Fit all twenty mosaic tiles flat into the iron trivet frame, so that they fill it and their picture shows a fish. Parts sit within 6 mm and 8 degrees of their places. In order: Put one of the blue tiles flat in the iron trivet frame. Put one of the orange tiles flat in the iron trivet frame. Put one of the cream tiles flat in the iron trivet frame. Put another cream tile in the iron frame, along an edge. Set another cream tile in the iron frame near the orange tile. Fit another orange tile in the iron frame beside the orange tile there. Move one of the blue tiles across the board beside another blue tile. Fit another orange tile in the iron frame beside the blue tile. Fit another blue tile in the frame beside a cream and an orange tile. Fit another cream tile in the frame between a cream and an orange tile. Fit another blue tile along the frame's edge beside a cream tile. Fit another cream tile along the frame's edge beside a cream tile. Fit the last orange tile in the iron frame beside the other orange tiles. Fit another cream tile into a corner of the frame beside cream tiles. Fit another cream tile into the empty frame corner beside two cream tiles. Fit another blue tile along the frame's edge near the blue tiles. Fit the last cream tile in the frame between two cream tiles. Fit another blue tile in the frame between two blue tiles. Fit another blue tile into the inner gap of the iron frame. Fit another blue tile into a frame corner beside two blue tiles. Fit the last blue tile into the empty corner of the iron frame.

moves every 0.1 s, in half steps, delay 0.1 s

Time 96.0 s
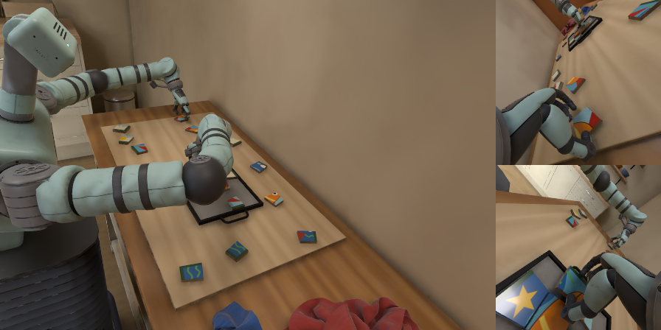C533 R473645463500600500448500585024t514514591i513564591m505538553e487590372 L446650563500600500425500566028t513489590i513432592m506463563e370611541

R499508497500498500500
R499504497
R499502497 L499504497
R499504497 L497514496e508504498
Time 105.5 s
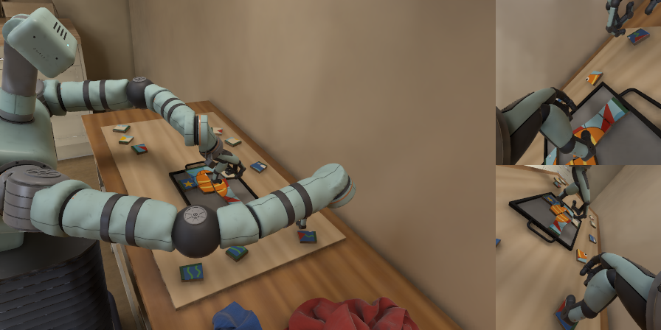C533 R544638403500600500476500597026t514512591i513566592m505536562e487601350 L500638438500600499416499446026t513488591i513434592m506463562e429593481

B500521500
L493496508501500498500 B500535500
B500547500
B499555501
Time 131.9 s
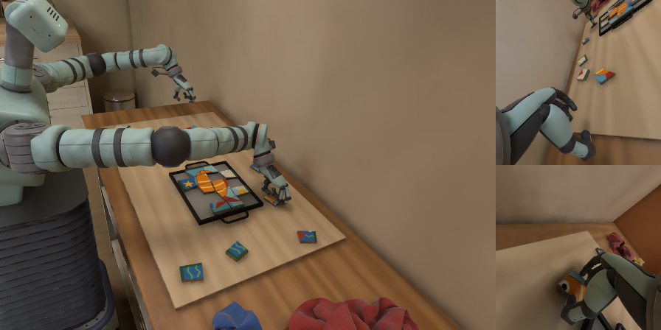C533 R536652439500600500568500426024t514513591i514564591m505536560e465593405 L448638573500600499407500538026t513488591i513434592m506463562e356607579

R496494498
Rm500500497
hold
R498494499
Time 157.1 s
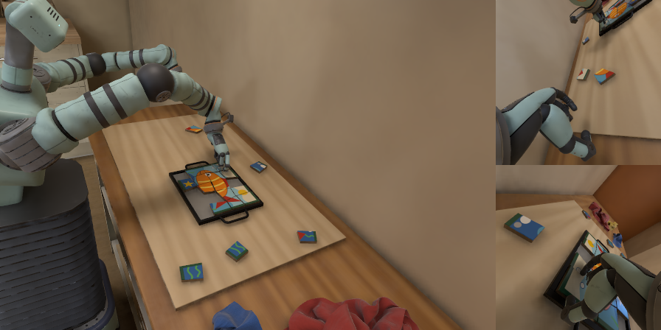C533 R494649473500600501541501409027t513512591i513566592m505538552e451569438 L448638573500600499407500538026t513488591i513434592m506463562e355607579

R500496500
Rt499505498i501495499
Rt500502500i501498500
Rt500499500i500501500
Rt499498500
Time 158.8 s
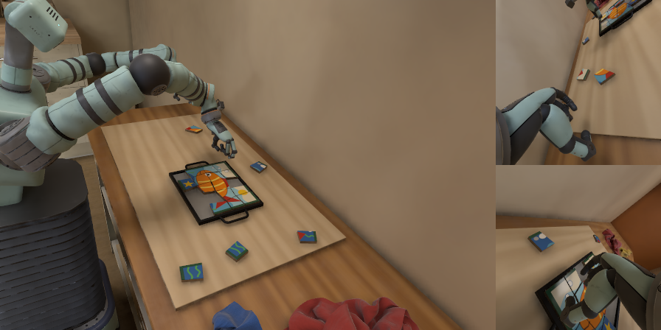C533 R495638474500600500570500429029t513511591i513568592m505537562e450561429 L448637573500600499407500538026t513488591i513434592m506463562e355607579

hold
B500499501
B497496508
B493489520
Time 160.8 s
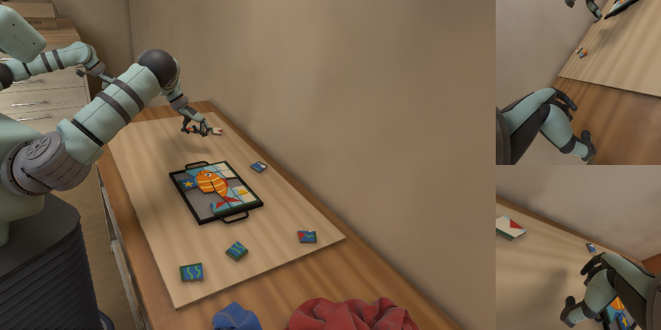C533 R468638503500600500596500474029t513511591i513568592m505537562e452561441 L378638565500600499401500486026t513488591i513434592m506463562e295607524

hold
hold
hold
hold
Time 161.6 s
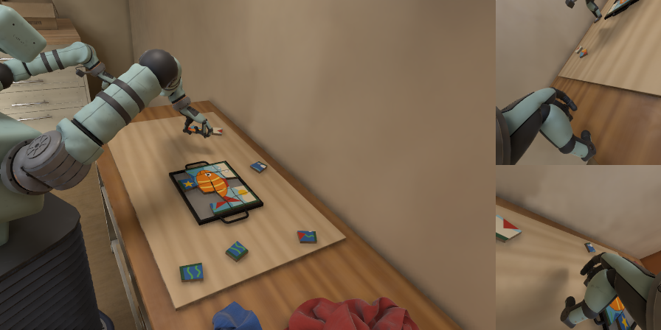C533 R471639502500600500596500471030t513510591i513568592m505537562e454562441 L378638565500600499401500486026t513488591i513434592m506463562e295607524

R590512465500518500500
R593510464500520500500e545540479
R591504463501520498500
R591502463501520498500
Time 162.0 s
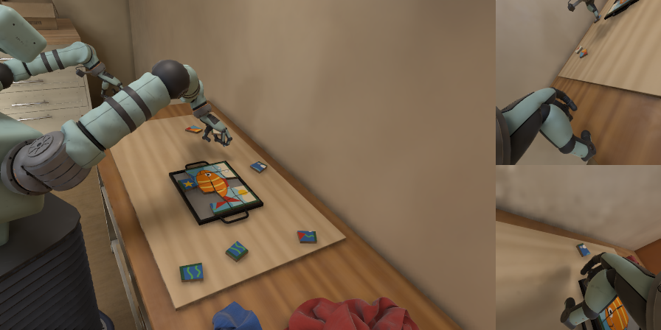C533 R490641495499600500591500458031t513509591i513569592m505537562e462567436 L378638565500600499401500486026t513488591i513434592m506463562e295607524

R591506463500520500500e534546489
R591514463500520500500e531556494
R590520465501520498500
R581520469501518498500
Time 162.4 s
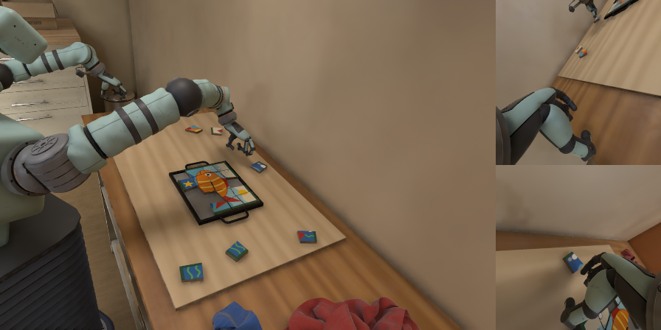C533 R511644487499600500583501444031t513509591i513569592m505537562e470576432 L378638565500600499401500486026t513488591i513434592m506463562e295608525

R557522474501514498500
R535518482501508498500
R515508492
hold
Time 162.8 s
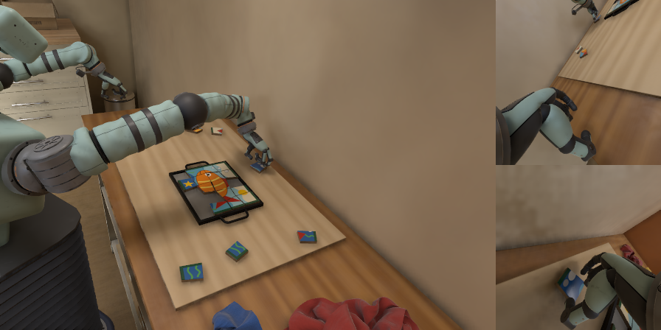C533 R525649482499600500577501436031t513509591i513569592m505537562e472584433 L378637565500600499401500486026t513488591i513434592m506463562e295607525

R496496498
hold
hold
hold
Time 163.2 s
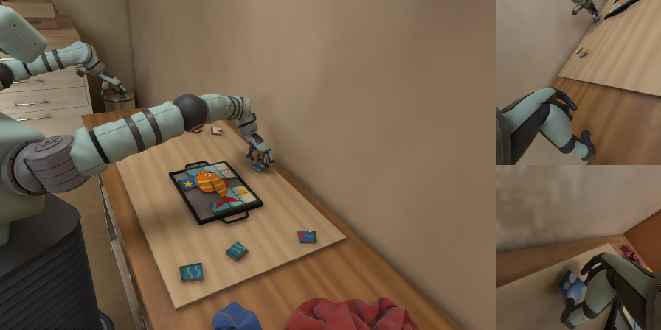C533 R526649482500600500577500436031t513509591i513569592m505537562e472584433 L378637565500600499401500486026t513488591i513434592m506463562e295607525

R496496498
hold
R496496498
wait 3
R497506496
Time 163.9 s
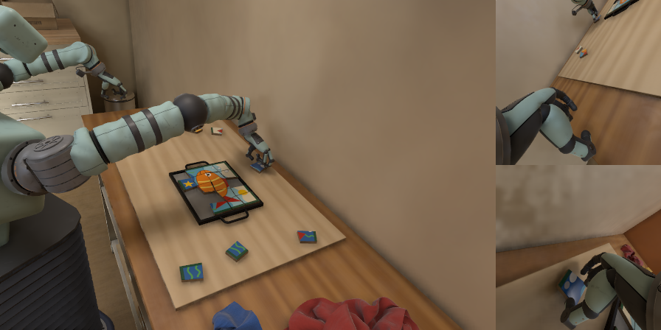C533 R525649482500600500577500436031t513509591i513569592m505537562e472584433 L378638565500600499401500486026t513488591i513434592m506463562e295607525

R498516495
R498514495
R497508496t500502499i500498499
Rt501505499i501496499
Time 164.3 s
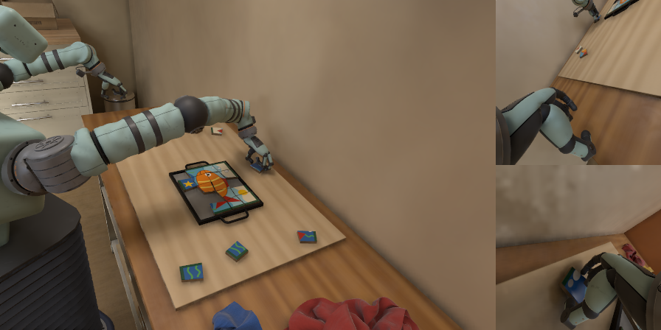C533 R525652482500600500577500436031t513509591i513569592m505537562e472586433 L378638565500600499401500486026t513488591i513434592m506463562e295607525

hold
Rt501505500i501495500
R499498497t500501500i499500500
Rt500502500i500498500m500500499
Rt500504499i501495499m500500497
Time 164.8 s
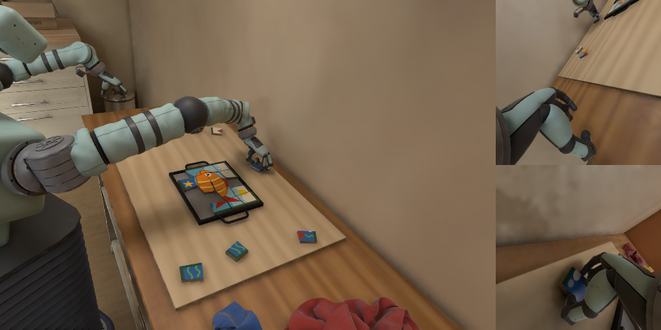C533 R525653482500600500577500436025t513513591i513566591m505537562e472586433 L378637565500600499401500486026t513488591i513434592m506463562e295607525

Rt500506499i501493498
R497496496m500500497
R497494496t500506499m500500497
R499492497i501494499
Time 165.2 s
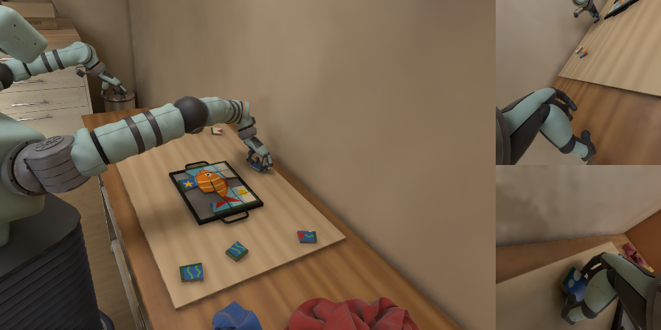C533 R525653482500600500577500436024t513514590i513565591m505537559e472586433 L378638565500600499401500486026t513488591i513434592m506463562e295607525

R499490497m500500497
R497488496
R497482496
R497476496t501506499m500500498
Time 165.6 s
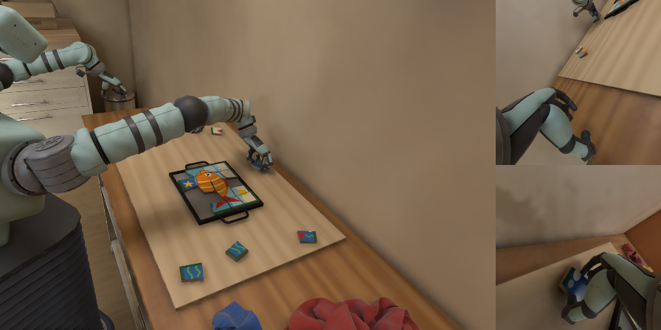C533 R525651482500600500577500436024t513514590i514565591m505537556e472585433 L378638565500600499401500486026t513488591i513434592m506463562e295607525

R493472492500492500500
R486470483498482499500
R479470472500466500500m500501498
R472472464500452500500e528464415
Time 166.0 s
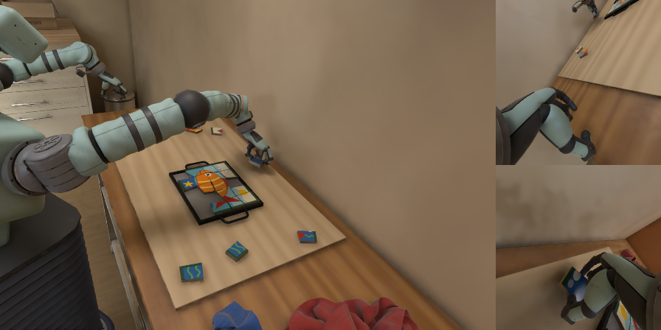C533 R523646480500600500583500444024t513514591i514565591m505537554e474580429 L378638565500600499401500486026t513488591i513434592m506463562e295607525

R469478460500446500500e529478409
R467488459500444500500
R466496461499442502500
R466496461499442502500
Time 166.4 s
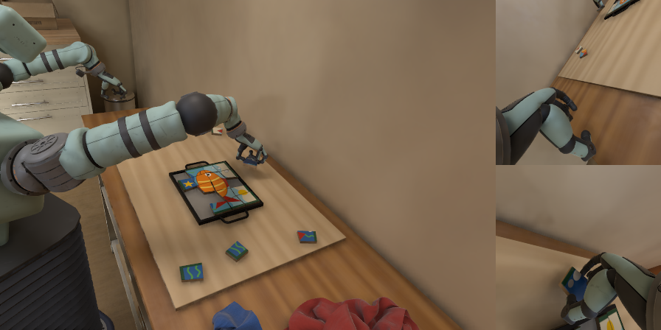C533 R517643472501600500599499483025t513514591i514565591m505538553e480573408 L378637565500600499401500486026t513488591i513434592m506463562e295607524

R467496459499442502500
R466496459501444503500
R466498459501444503500
R467498459499442502500
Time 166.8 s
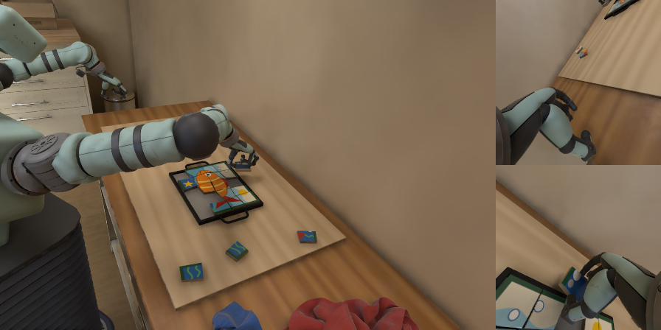C533 R509642463500600500596500527025t513514591i514565591m505538553e482575387 L378637565500600499401500486026t513488591i513434592m506463562e295607524

R467498459500442500500
R466498461500444500500
R467498459499444502500
R467498459499442502500
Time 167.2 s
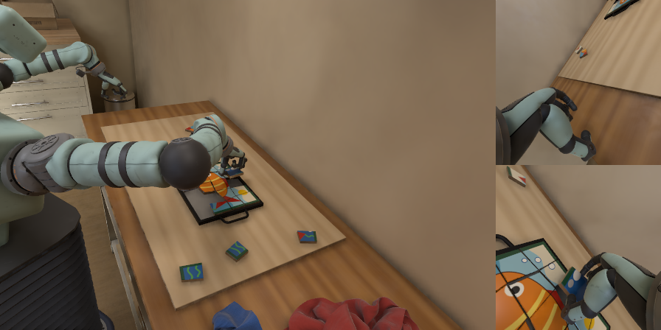C533 R502643455501600500575499566025t513514591i514565591m505538553e480580368 L378637565500600499401500486026t513488591i513434592m506463562e295607525

R467498459499442502500
R469498460499444502500
R467498459501444503500e480522457
R466496461500442504500
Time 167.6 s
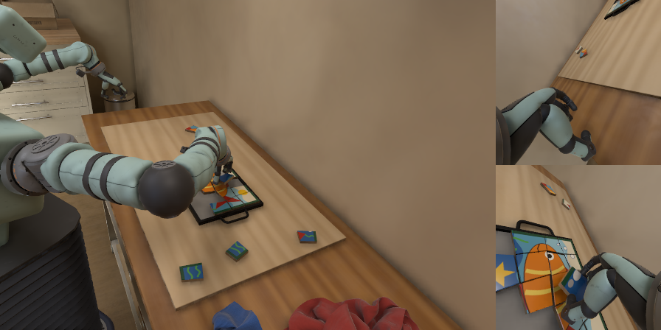C533 R495643446501600500540499592025t513514591i514565591m505538553e475584354 L378637565500600499401500486026t513488591i513434592m506463562e295607525

R466496461498442504500
R469498460499442502500
R469498460499442502500
R466498461499444502500e492516486
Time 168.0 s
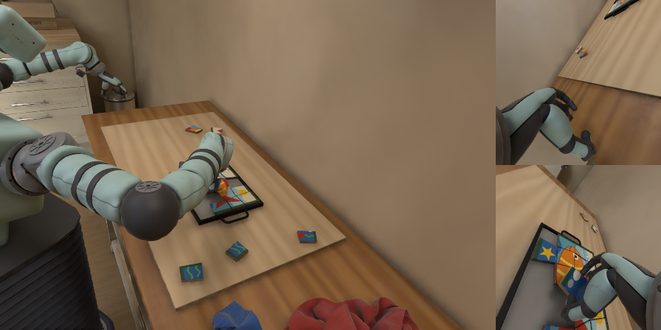C533 R488643437501600501496499600025t513514591i514565591m505538553e470588345 L378637565500600499401500486026t513488591i513434592m506463562e295607524

R466502461499444502500e497518494
R469510465498448504500e501514498
R478514474498462504500
R486514483499476502500
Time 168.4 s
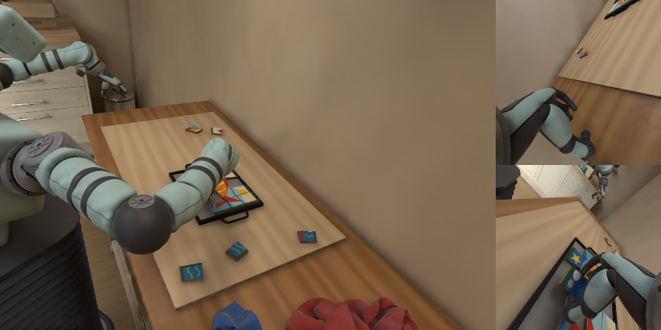C533 R481645430501600501458499591025t513514591i514565591m505538553e468593342 L378637565500600499401500486026t513488591i513434592m506463562e295607525

R493508492
hold
R499496497497500501500
hold
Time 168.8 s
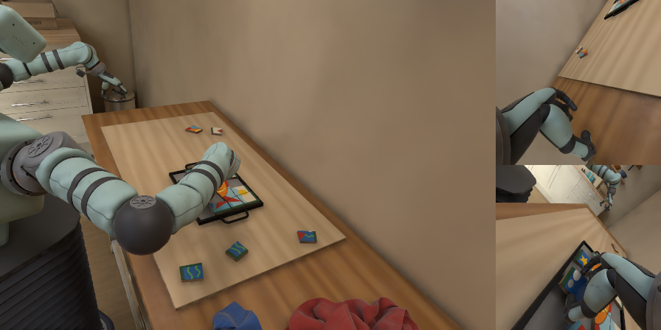C533 R480647428500600500451500587025t513514591i514565591m505538553e468593342 L378637565500600499401500486026t513488591i513434592m506463562e295607525

R498496499500500500500
hold
R498502499497500501500
R501506498496500500500
R501504498
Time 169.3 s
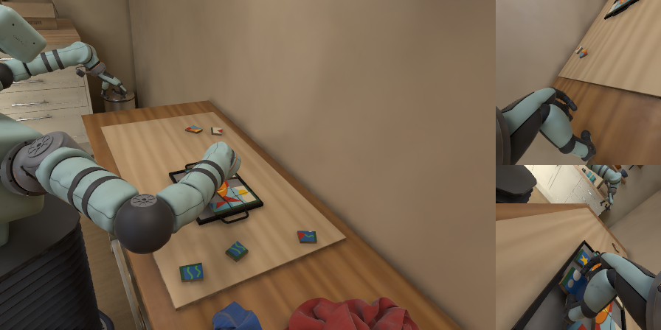C533 R481647428500600499451501587025t513514591i514565591m505538553e468592342 L378637565500600499401500486026t513488591i513434592m506463562e295607525

R498502499
R498506499
R499510497
R498508499
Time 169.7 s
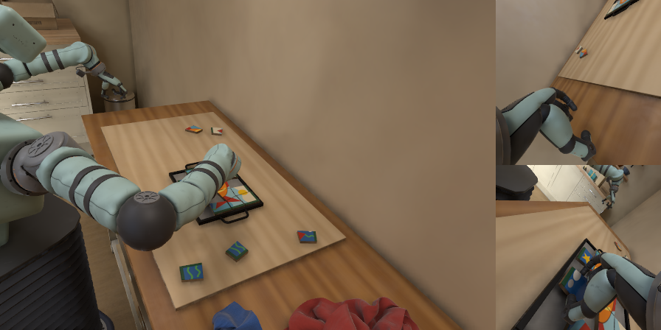C533 R481649428500600498451502587025t513514591i514565591m505538553e469592343 L378637565500600499401500486026t513488591i513434592m506463562e295607525

R498506499
hold
hold
hold
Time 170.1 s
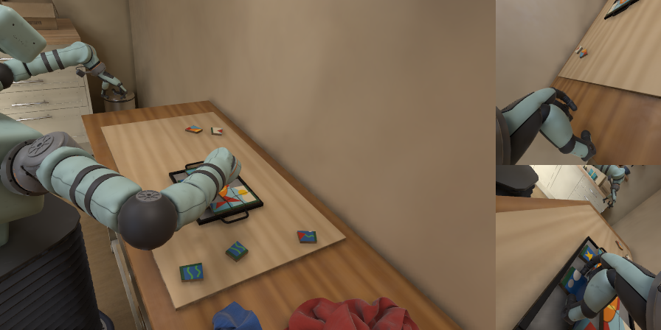C533 R481651428500600498451502587025t513514591i514565591m505538553e469592344 L378637565500600499401500486026t513488591i513434592m506463562e295607525

Rt500503499i500497499
Rt500500501i500499500
Rt500499500i500501500
Rt499498500i500502500
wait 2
R496490498t500499500
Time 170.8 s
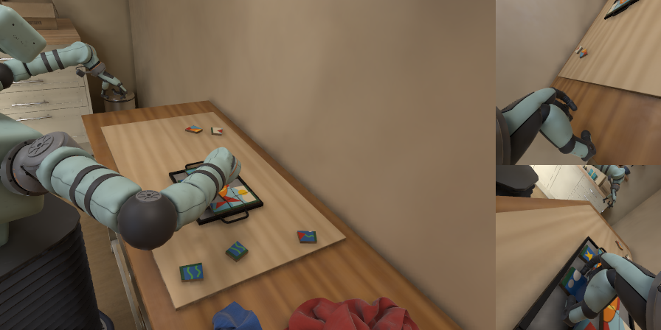C533 R481651428500600498451502587028t513512591i513567591m505538553e469592343 L378637565500600499401500486026t513488591i513434592m506463562e295607525

R496480498m500499502
R498456499m500499505
R498426499504500500500m500498506
R496430498m500499506e497508496
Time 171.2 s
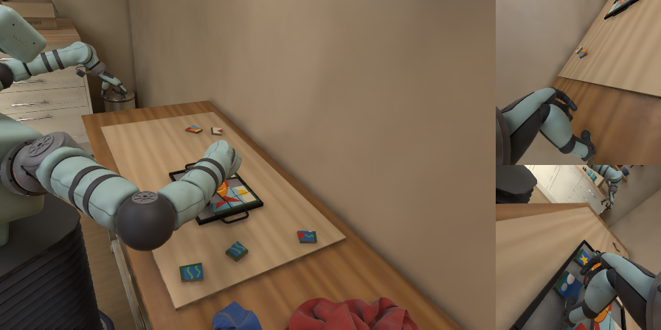C533 R481644428500600498451501587028t513511591i513567591m505537556e468592343 L378637565500600499401500486026t513488591i513434592m506463562e295607525

R496464498m500500505e502504501
hold
hold
Rm500500501
